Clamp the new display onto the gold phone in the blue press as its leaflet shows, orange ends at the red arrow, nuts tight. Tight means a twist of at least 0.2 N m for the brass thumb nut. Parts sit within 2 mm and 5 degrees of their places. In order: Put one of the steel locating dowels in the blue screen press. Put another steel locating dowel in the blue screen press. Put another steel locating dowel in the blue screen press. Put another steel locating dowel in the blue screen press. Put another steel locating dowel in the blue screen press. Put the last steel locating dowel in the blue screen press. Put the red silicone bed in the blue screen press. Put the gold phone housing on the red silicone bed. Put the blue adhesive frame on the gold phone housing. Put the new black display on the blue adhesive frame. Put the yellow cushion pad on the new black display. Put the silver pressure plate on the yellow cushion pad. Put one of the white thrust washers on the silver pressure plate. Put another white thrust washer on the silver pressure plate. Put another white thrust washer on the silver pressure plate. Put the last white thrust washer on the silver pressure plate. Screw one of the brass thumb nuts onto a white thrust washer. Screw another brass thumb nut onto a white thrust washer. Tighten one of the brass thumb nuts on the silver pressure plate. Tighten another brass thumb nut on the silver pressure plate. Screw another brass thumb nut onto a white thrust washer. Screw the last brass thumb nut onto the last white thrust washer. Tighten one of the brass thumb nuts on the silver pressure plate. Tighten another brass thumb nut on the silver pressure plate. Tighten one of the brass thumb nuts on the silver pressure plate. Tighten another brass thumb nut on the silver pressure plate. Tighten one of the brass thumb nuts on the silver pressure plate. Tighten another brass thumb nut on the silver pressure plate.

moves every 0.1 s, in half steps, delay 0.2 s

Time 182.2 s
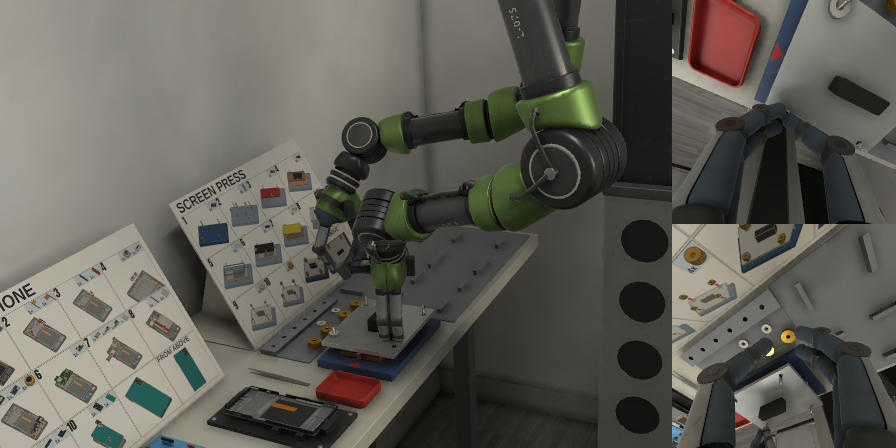C521 R491677657501600500585500553024t500479646i512520646m488519647e586598646 L510683594500600500515500599000t500507645i512494647m488491646e567592525

R479516464 Lt500499499i500500499
R466526442 Lt500508500i500492500m500493500
R458534429502502501500 L501498498t500512500i500488500m500490500
R456538425 L500486500t500512501i500488501
R460538430 L500474503t500504500i500496500m500497500
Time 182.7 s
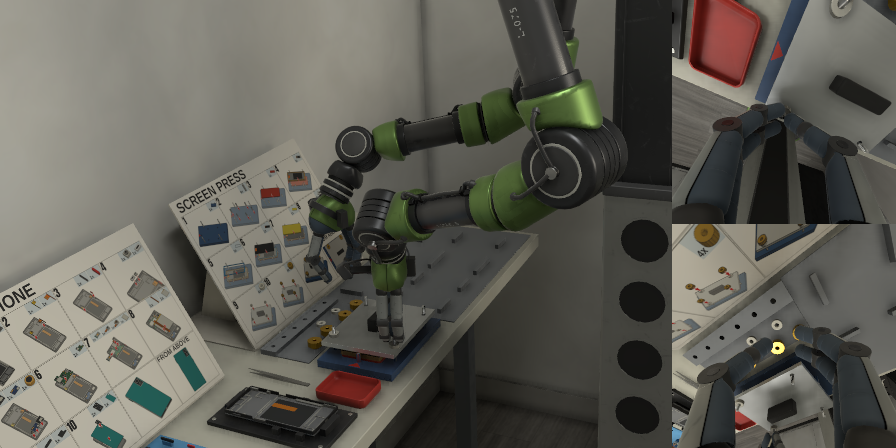C521 R486681649501600500585499553024t500479646i512520646m488519647e581598646 L510683594500600499515501599009t500514645i512488646m488486646e567592525

R471534446 L503472520t500503500i500496500m500497500
R482526464 L505476536t500502500
R490518480 L506484542500498500500
R496512489 L507488538
R496506495 L505494526
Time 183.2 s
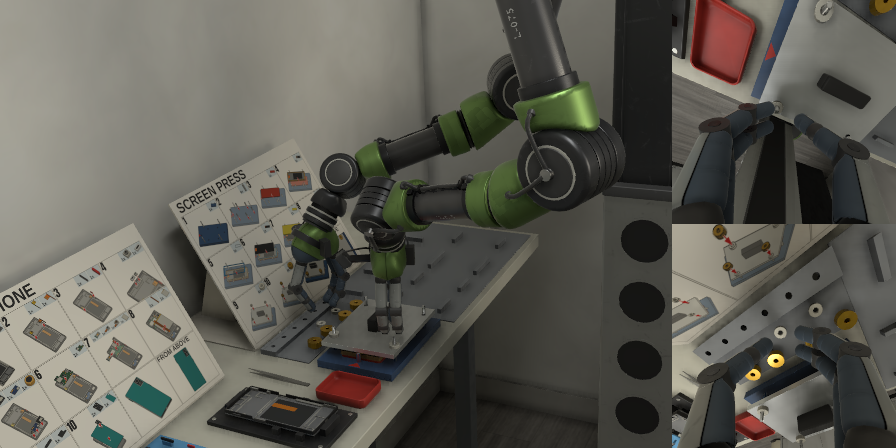C521 R479688638501600501585499552024t500479646i512520646m488519647e573596645 L510678598500600499515501599022t500520645i512481647m488481646e566592523

L504496518
hold
L504498505
hold
hold
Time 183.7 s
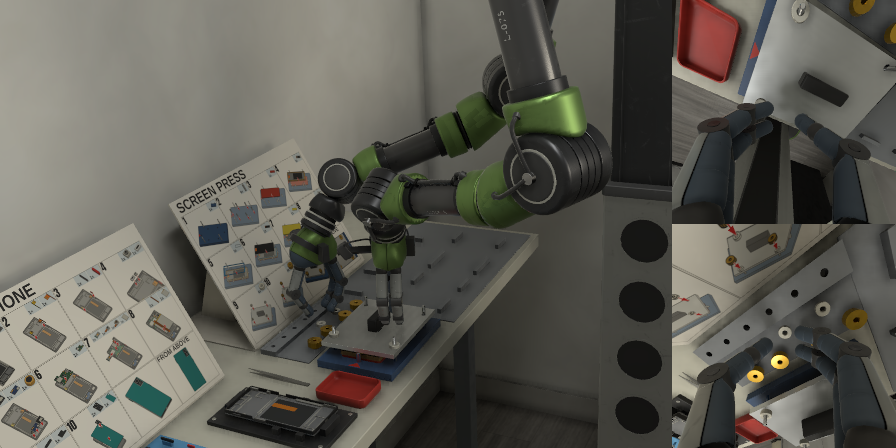C521 R478689637500600500585500552024t500479646i512520646m488519647e571596645 L511677602500600499514501599023t500521645i512480647m488481646e562593523

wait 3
R503512500
R503522500
R503526500499500502500
R503522500
R503516500
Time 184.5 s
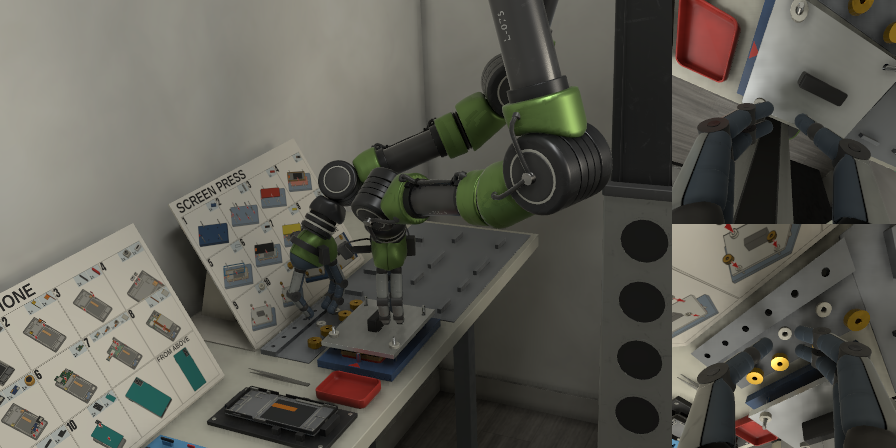C521 R479692637500600500585500552024t500479646i512520646m488519647e569595645 L511677603500600499514501599023t500521645i512480647m488481646e562593523

R503510500
R501506498
hold
hold
R502500501
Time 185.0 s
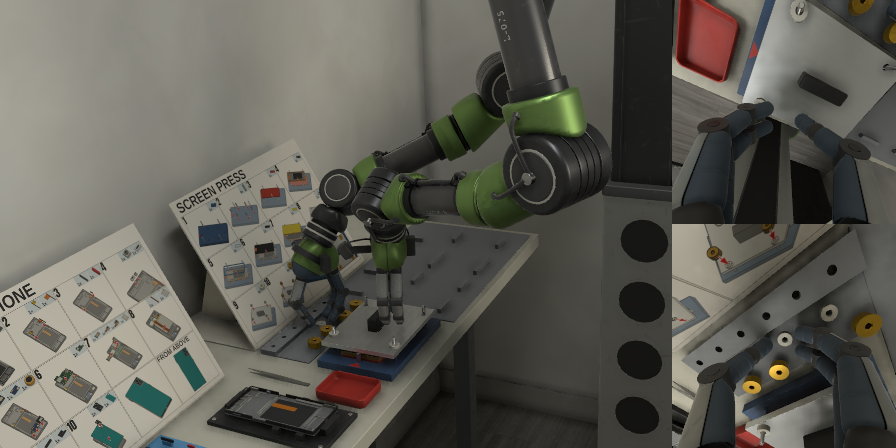C521 R479695637499600500585501552024t500479646i512520646m488519647e568595645 L511677603500600499514501599023t500521645i512480647m488481646e562593523

Rt500505500i500497500m500496500
Ri500496500m500495500
Rt500505500i500496500m500495500
Rt500505500i500496500m500495500
Rt500505500i500496500m500495500
Rt500505500i500496500m500495500
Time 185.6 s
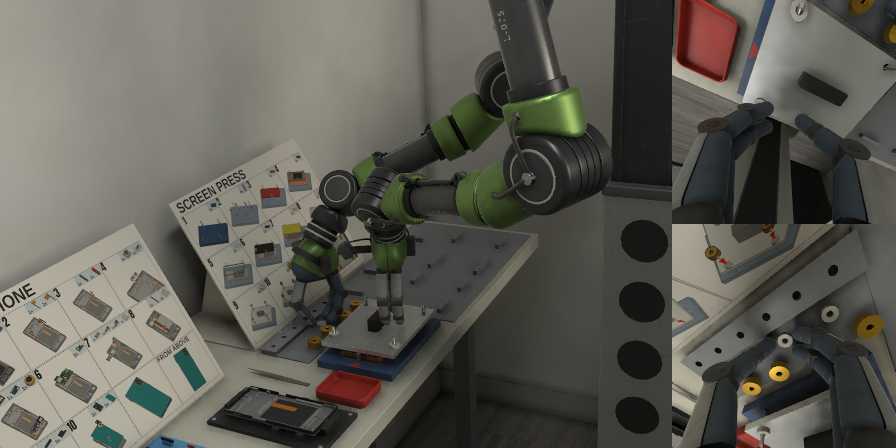C521 R479695637499600500585501552014t500484646i512516646m488515647e568595645 L511677603500600499514501599023t500521645i512480647m488481646e562593523

Rt500505500i500496500m500495500
Rt500505500i500496500m500495500
Ri500496500m500494500
Rt500500499i500496500
Ri500495500m500499499
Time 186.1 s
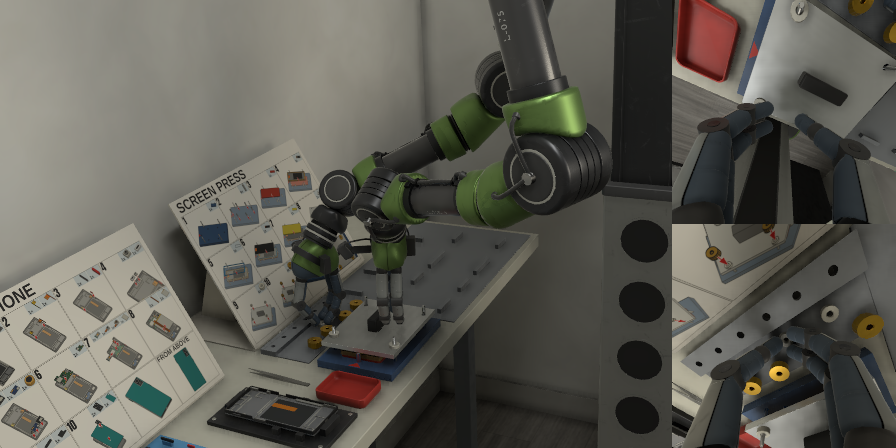C521 R478695637499600500585501552001t500491646i512510646m488509647e568595645 L511677603500600499514501599023t500521645i512480647m488481646e562593523

Rt500504499i500499499m500497498
Rt500507498i500498498m500495498
Rt500509497i500496497m500493497
Ri500495498
R503496500t500508497
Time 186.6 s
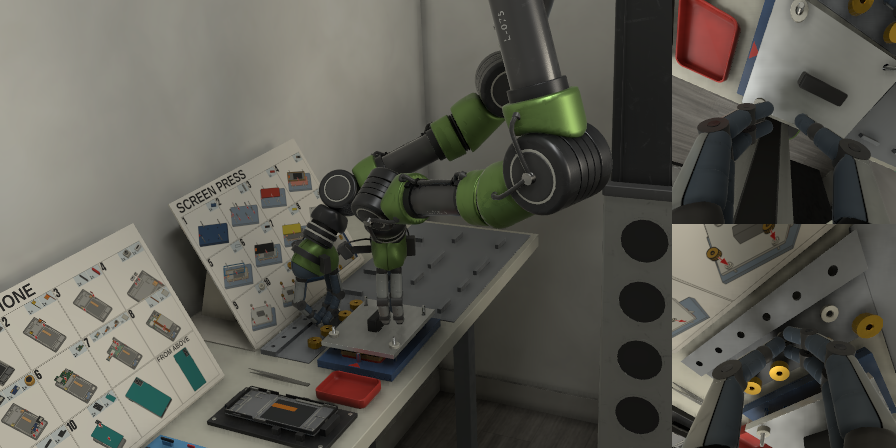C521 R478695637499600500585501552000t500493645i512508646m488507647e568595645 L511677603500600499514501599023t500521645i512480647m488481646e562593523

R503490500
R504474501t500507497i500496498m500493497
R507452498t500506498i500497499m500494498
R522434497
R545422494
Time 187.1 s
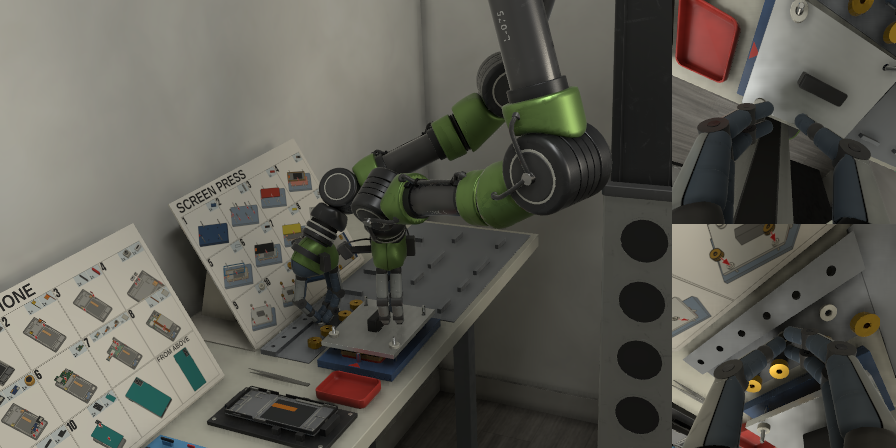C521 R479693637500600500585501552000t500493645i512508646m488507647e571596645 L511677603500600499514501599023t500521645i512480647m488481646e562593523

R573432492t500506497i500496498m500494497
R594456491t500507497m500493497
R594480491t500507496i500495498
R578494493t500508496m500492496
R552500494
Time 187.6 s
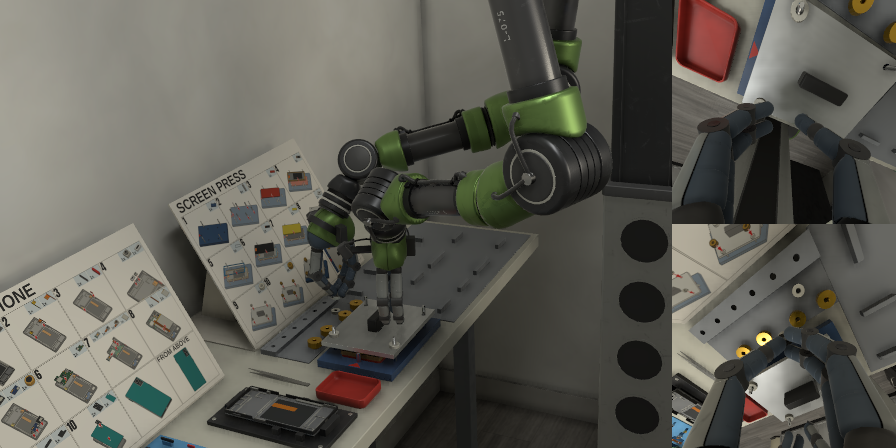C521 R491680636499600500585501552000t500494645i512509646m488507647e591599644 L511677602500600500514500599023t500521645i512480647m488481646e562593523

R531502496t500505497i500496498m500494497 L500500500
R515500496
R508500499t500505498
hold
hold
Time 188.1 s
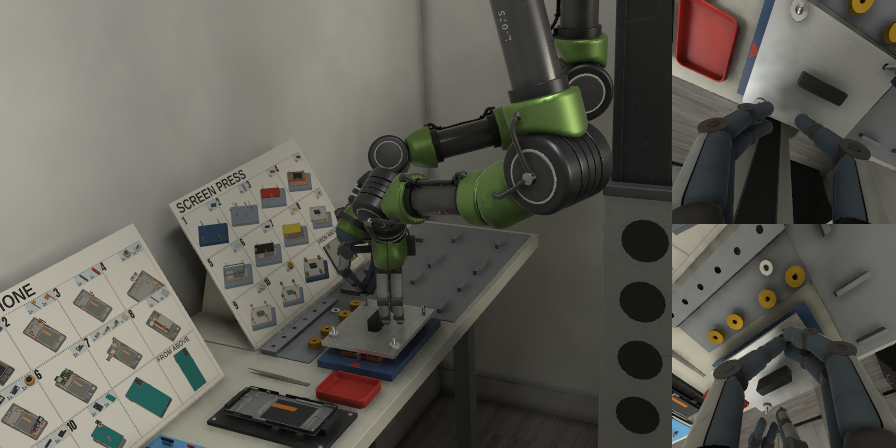C521 R500680635499600500585501552000t500493645i512509646m488507647e598599644 L511677603500600499514501599023t500521645i512480647m488481646e562593523

hold
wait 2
R500500500t500504498i500498499m500496498
R498502499i500499500
Rt500503499m500497499
R500504500
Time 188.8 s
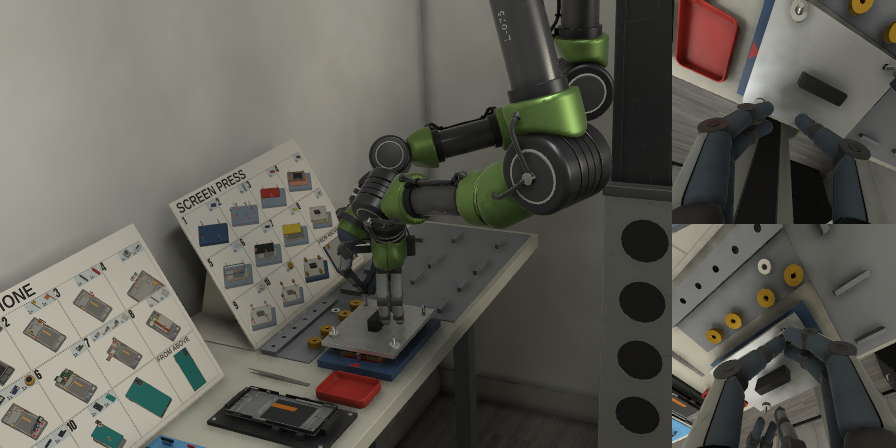C521 R500680635500600500585500552000t500493645i512508646m488507647e598599644 L511677603500600499514501599023t500521645i512480647m488481646e562593523

hold
R502504501
R503504500
R501506498
R501508498
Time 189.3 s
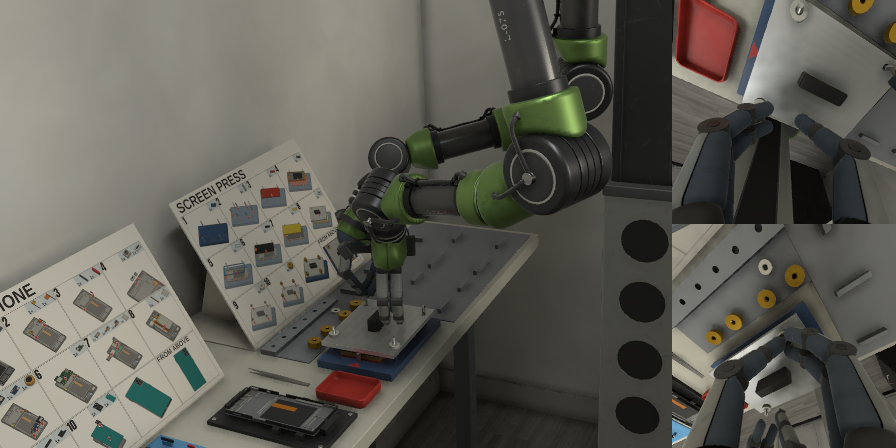C521 R500680635499600500585501552000t500493645i512509646m488507647e598599644 L511677603500600499514501599023t500521645i512480647m488481646e562593523

R502508501
R502508501
hold
hold
hold
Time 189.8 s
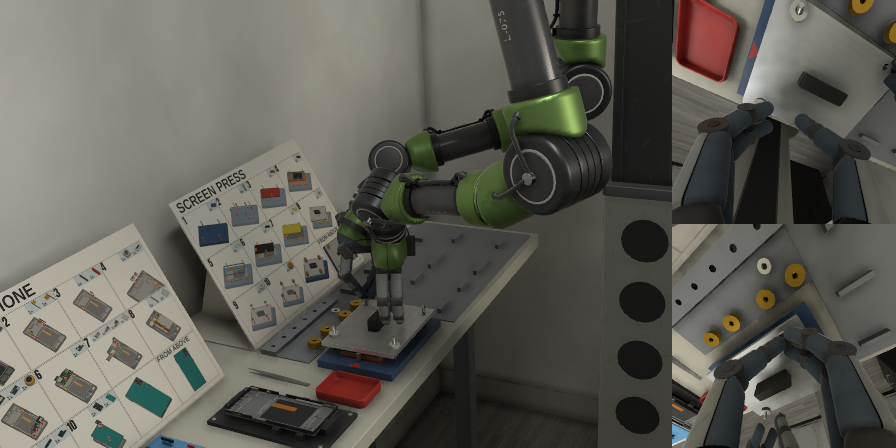C521 R500682635500600500585500552000t500493645i512509646m488507647e597599644 L511677603500600499514501599023t500521645i512480647m488481646e562593523

hold
Rt500500499i500500499m500499499
Rt500495500i500503500m500504499
Rt500492500i500505500m500507499
Ri500505501
Rm500505501
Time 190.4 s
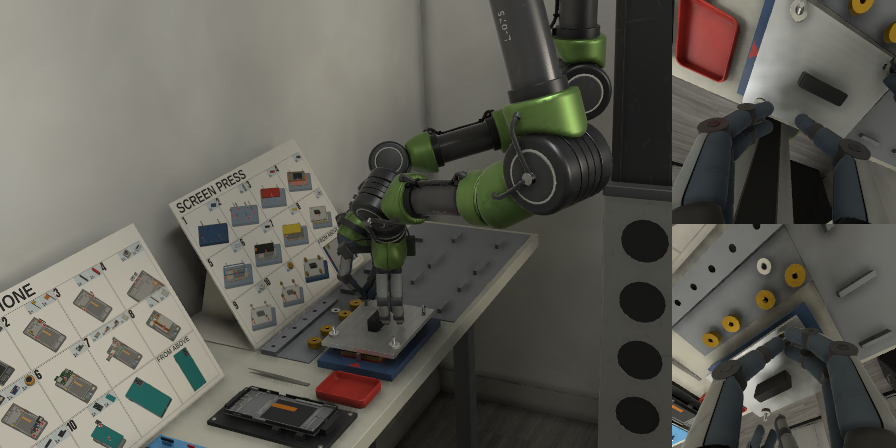C521 R500682635499600500585501552004t500489645i512511646m488509646e597599644 L511677603500600499514501599023t500521645i512480647m488481646e562593523

Rt500495500i500504500m500505500
Rt500494500i500506500m500506500
Ri500505500m500505500
hold
hold
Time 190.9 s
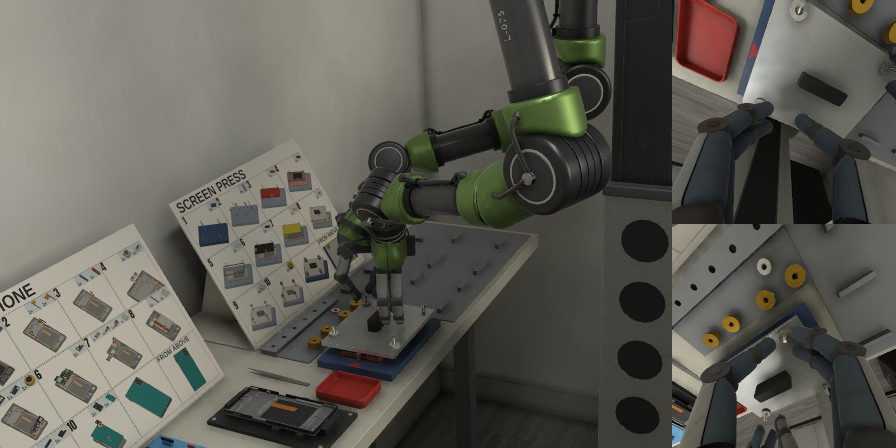C521 R500682635499600500585501552020t500481645i512518646m488518646e597599644 L511677603500600499514501599023t500521645i512480647m488481646e562593523

R503486500
R503474502t500499500i500501500m500501500
R513472522500492500500
R526480549500482497500t500498500i500502500m500502500 L500498503
R538486576501470498500t500499500 L489500522500504500500
R546490595500462500500t500498500i500502500m500502500 L476500545500510500500
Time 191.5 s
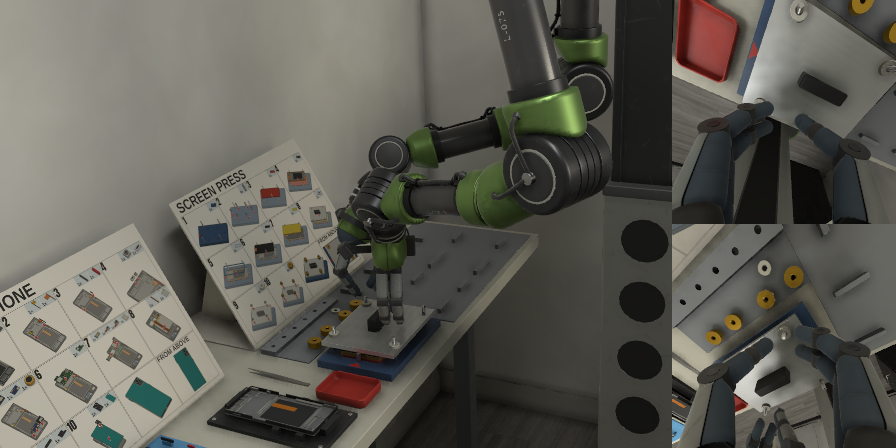C521 R501679637500600500584500554023t500479645i512520647m488520646e599599644 L511677603500600500514501599023t500521645i512480647m488481646e561593523

R555496606500458500500 L460502573500516500500
R556498612500458500500t500498500i500502500m500503500 L449500592500520500500
R556498615500456500500i500502500m500502500 L442500604500522500500
R556496609500458500500t500498500i500502500m500502500 L442500607500524500500
R546496589501464498500 L442500607500524500500
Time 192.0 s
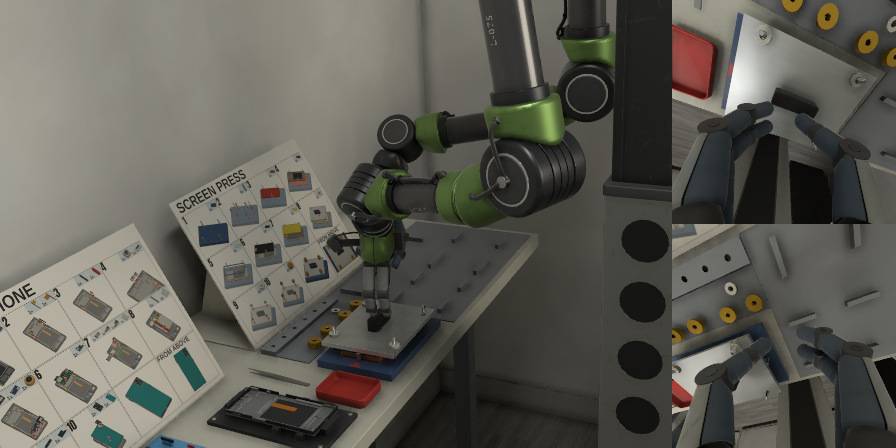C521 R512678658500600500566501575029t500476645i512522647m488523646e601599641 L504678615500600499524501597023t500521645i512480647m488481646e550598536

R535498564501474498500 L442502607501524498500
R521500538501484498500 L443508602501522498500
R513500520 L448516596502522501500
R506498509 L457530580502518501500
R505498504501498498500 L466540562502514501500
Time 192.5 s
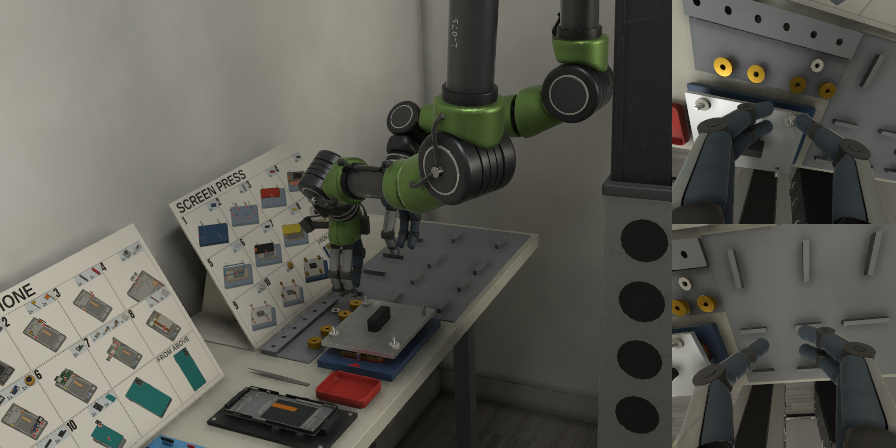C521 R520677674499600499548501588032t500475645i512524647m488524646e597599642 L492679639500600499540500592023t500521645i512480647m488481646e533598559

L480544540
L489540522500504500500
L496528509500502500500
L498516503
L501508498
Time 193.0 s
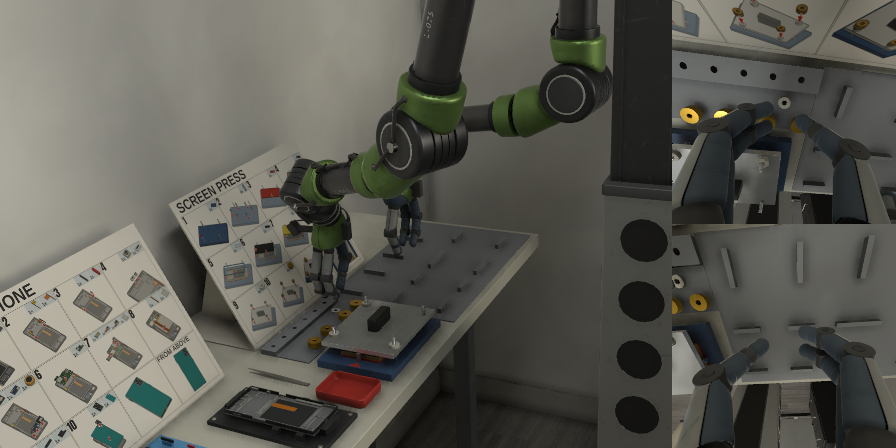C521 R521677675500600500547500588032t500475645i512524647m488524646e597599642 L486687650500600499547501588023t500521645i512480647m488481646e524594571

L501504498
hold
hold
hold
hold
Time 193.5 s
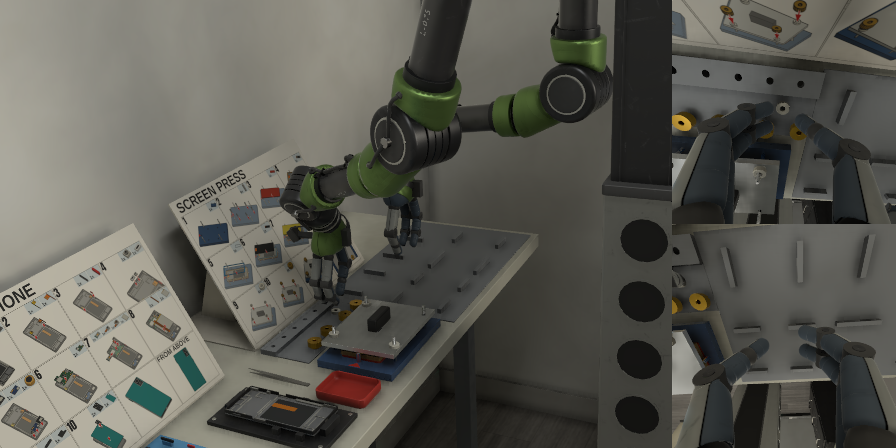C521 R521677675500600500547500588032t500475645i512524647m488524646e597599642 L486690650500600499548501588023t500521645i512480647m488481646e522593573

hold
hold
L501498498
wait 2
L500508497
L500520497
L500524497
L502522497
L502516497
L502510497
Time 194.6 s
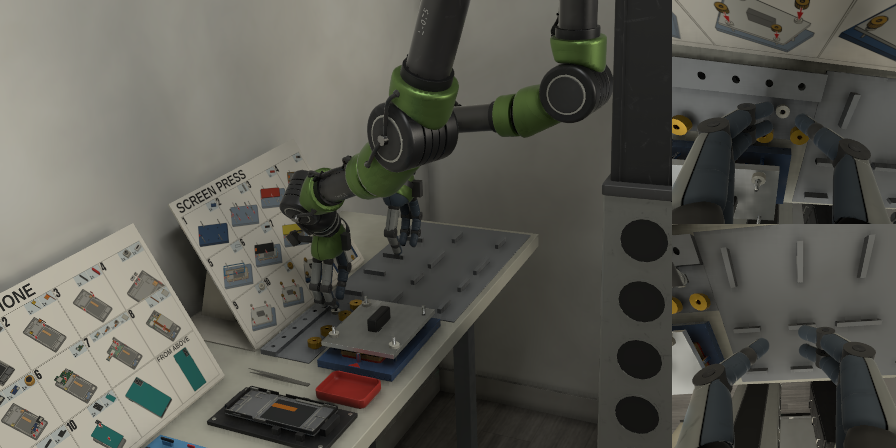C521 R521677675500600500547500588032t500475645i512524647m488524646e597599642 L486693650500600499548501588023t500521645i512480647m488481646e521592575

L501504498
L501502498
hold
hold
hold
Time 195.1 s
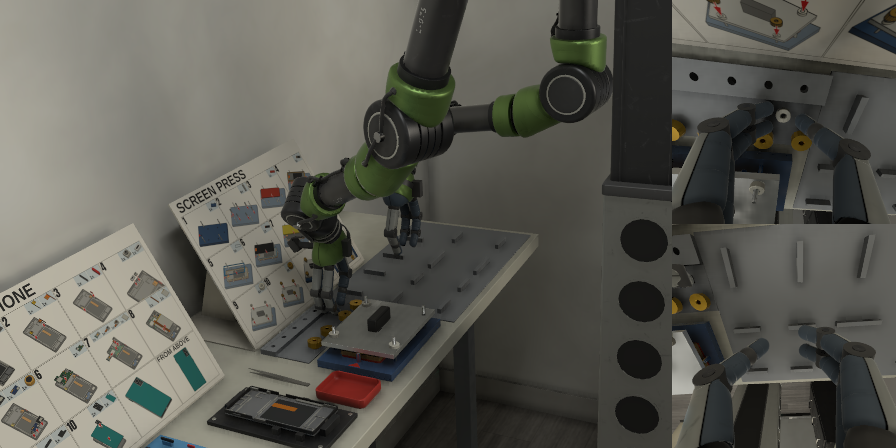C521 R521677675500600500547500588032t500475645i512524647m488524646e597599642 L486695650500600499548501588023t500521645i512480647m488481646e520592576

Lt500495500i500505500m500504500
hold
Lt500495500i500505500m500504500
Lt500495500i500505500m500504500
Lt500495500i500505500m500504500
Lt500495500i500505500m500504500
Lt500495500i500505500m500504500
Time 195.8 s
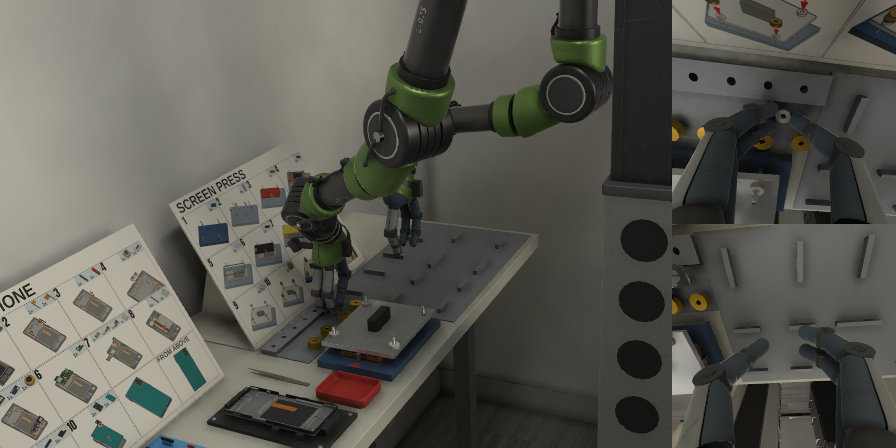C521 R521677675500600500547500588032t500475645i512524647m488524646e597599642 L486695650500600499548501588012t500515645i512486647m488485646e520592576

Lt500495500i500505500m500504500
Lt500495500i500505500m500504500
Lt500498500i500502500m500499500
Lt500498499i500502499m500502499
Lt500495497i500504497m500504498
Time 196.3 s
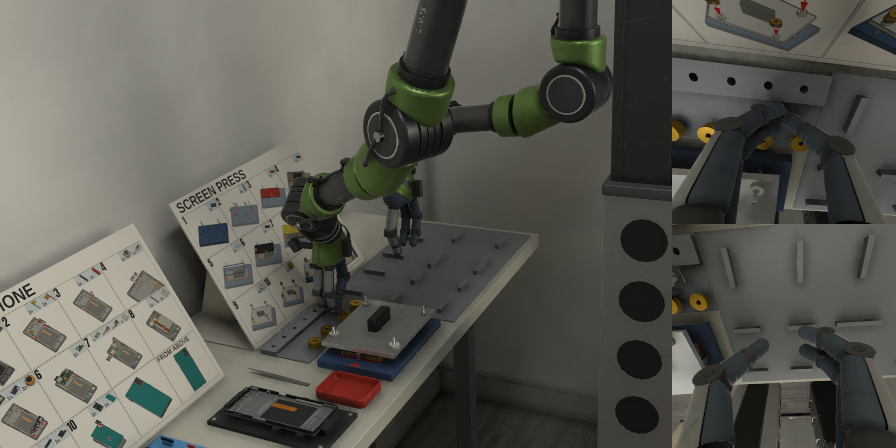C521 R521677675500600500547500588032t500475645i512524647m488524646e597599642 L486695650500600499548501588000t500507646i512493647m488490647e520592576

Lt500496497
hold
Li500503499
hold
hold
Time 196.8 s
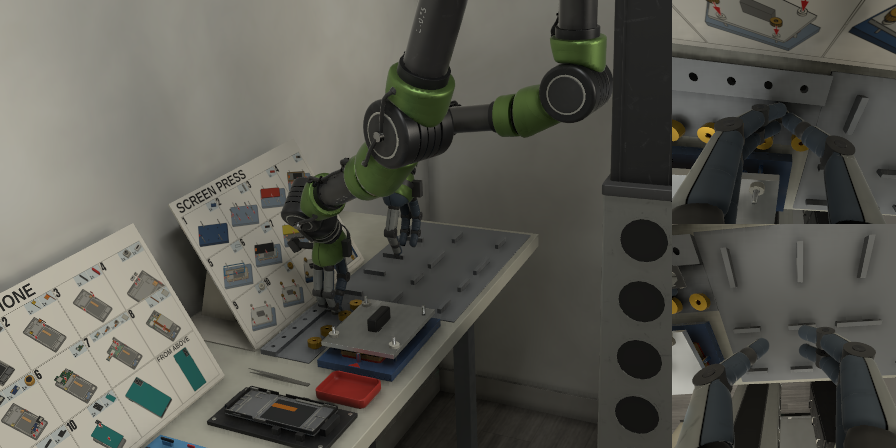C521 R521677675500600500547500588032t500475645i512524647m488524646e597599642 L486695650500600499548501588000t500507645i512494646m488490646e520592576

L501492498
L502482497
L505456496
L512432491
L534414475
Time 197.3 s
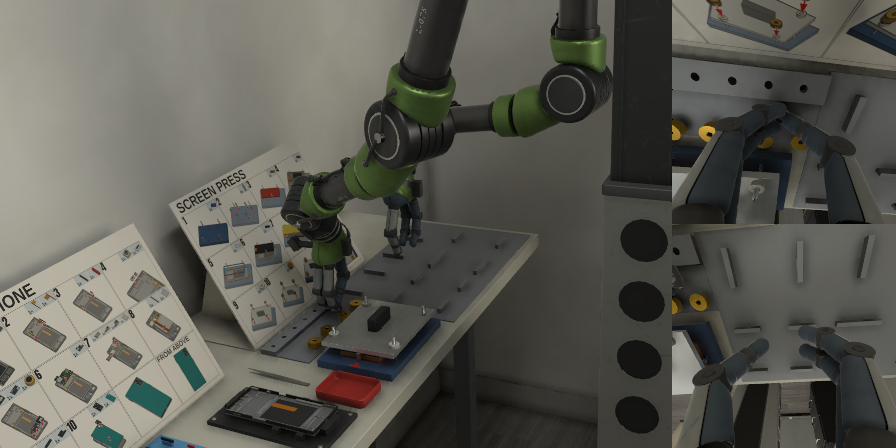C521 R521677675500600500547500588032t500475645i512524647m488524646e597599642 L486694650500600499548501588000t500507644i512494646m488490646e521592575

L560414457t500494498i500504498m500505498
L588434436i500505498m500506498
L605458424t500493497
L612482417
L612494417
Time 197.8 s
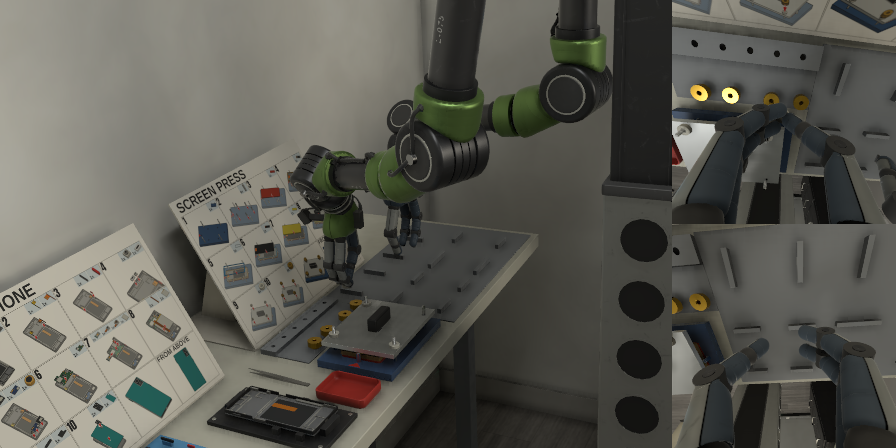C521 R521677675500600499547500588032t500475645i512524647m488524646e597599642 L496677643500600500548500588000t500507645i512494646m488490646e536598555

L609502422
L602506427501502498500
L582514441
L560518457
L535516474
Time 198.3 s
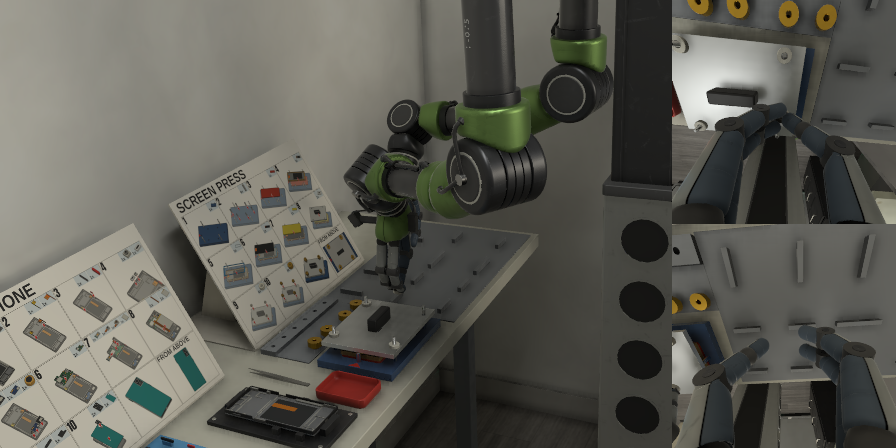C521 R521677675500600500547500588032t500475645i512524647m488524646e597599643 L517676627500600500548501588000t500506645i512494646m488490647e546598537

L521510486
hold
L505502496
hold
hold
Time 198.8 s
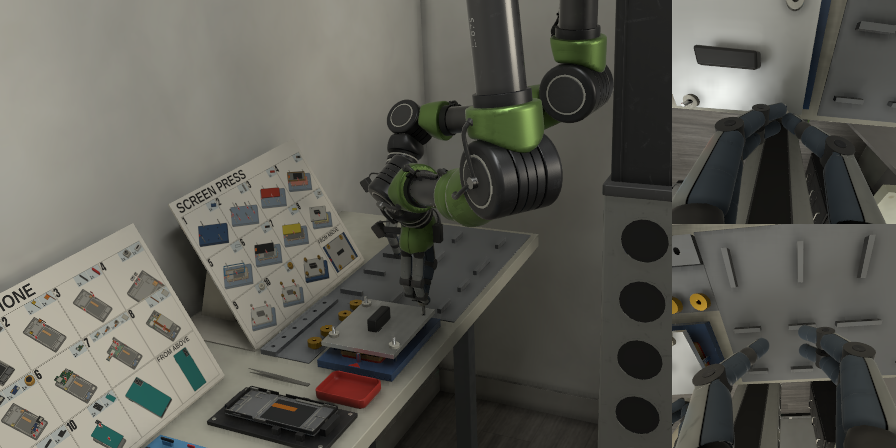C521 R521677675500600500547500588032t500475645i512524647m488524646e597599643 L525679621500600500549500587000t500506645i512494646m488490647e548597530

hold
L501500498t500495498i500504498m500505498
L499504502t500496498i500503498m500504498
Lt500497499i500502499
L500504503m500503499
L502504501t500498499
L503504500i500501500
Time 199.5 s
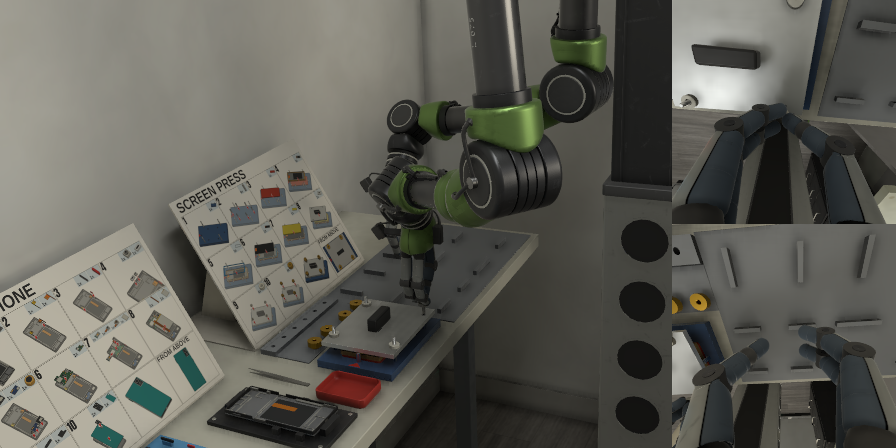C521 R521677675500600500547500588032t500475645i512524647m488524646e597599643 L525680621500600500549500587000t500507645i512494646m488490647e548597530

L501504498
L501504498m500502499
L501506498
L501508498
L501498498
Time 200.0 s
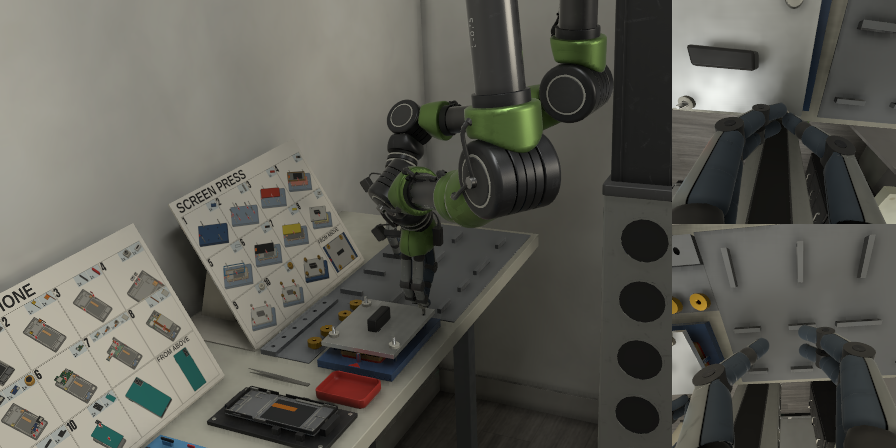C521 R521677675500600500547500588032t500475645i512524647m488524646e597599643 L525681622500600500549500587000t500507645i512494646m488490647e548597531

hold
hold
hold
hold
hold
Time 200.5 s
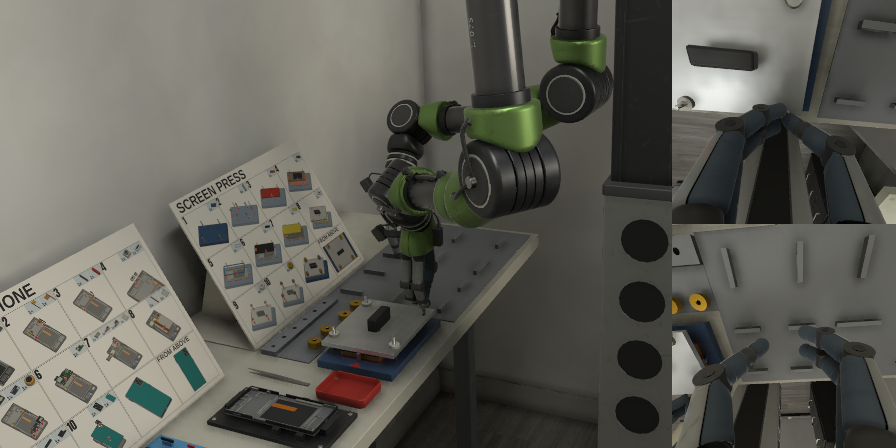C521 R521677675500600500547500588032t500475645i512524647m488524646e597599643 L525681622500600500549500587000t500507645i512495646m488490646e548597531

L501496498
L501492498
L501492498499498502500
hold
hold
hold
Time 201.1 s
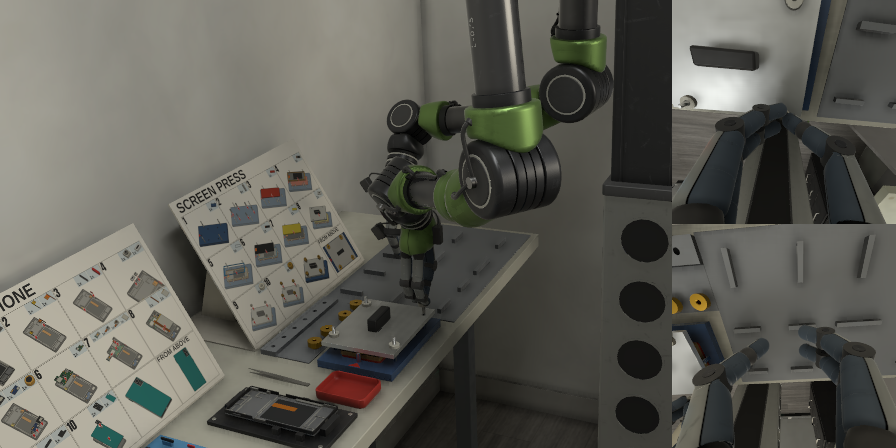C521 R521677675500600500547500588032t500475645i512524647m488524646e597599643 L525680622500600500548500588000t500507645i512494646m488490646e548597531

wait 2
L501500498
L501502498
L501504498
hold
L500504500
L500504500
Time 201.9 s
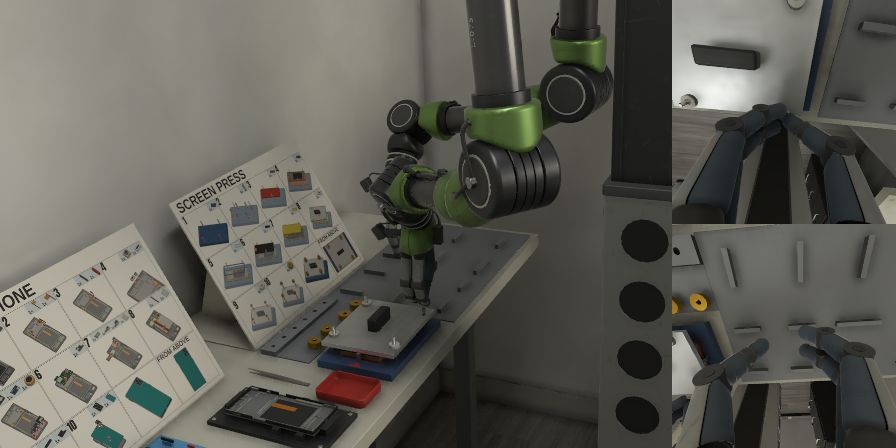C521 R521677675500600500547500588032t500475645i512524647m488524646e597599643 L525680621500600499548501588000t500507645i512494646m488490646e548597531

L501504498
L501506498
L502508497
L501498498
hold
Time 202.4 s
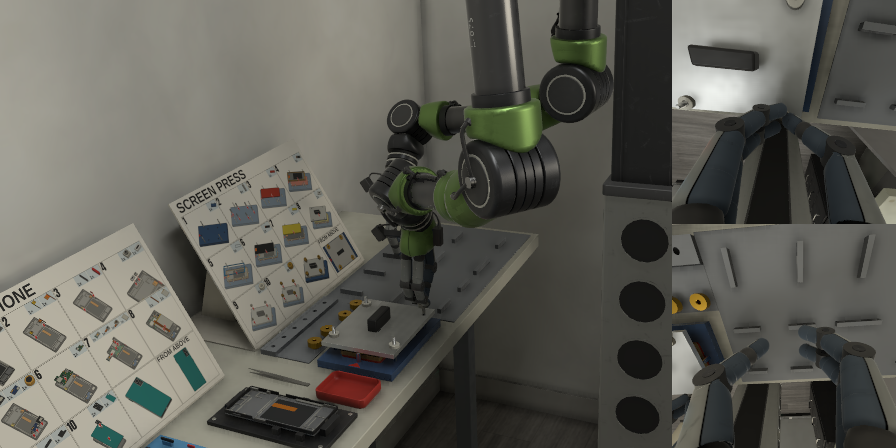C521 R521677675500600500547500588032t500475645i512524647m488524646e597599643 L525681622500600500548500588000t500507645i512495646m488490646e548597531

hold
hold
hold
hold
L502496497t500498500
